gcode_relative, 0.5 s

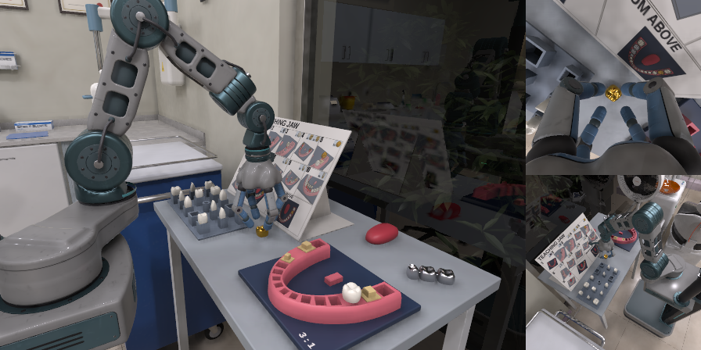R 494 97 41, 7 1 -100, -4 -100 -2, 44, tips 0 -31 157, 31 0 157, 0 32 158, -31 0 157. Base. Camera 142 -542 383, 46 83 -30, 87 -49 0

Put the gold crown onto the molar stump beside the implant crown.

G91 G1 X1.0 Y0.1 Z-24.2 A0.0 B0.0 C0.0 S44.0
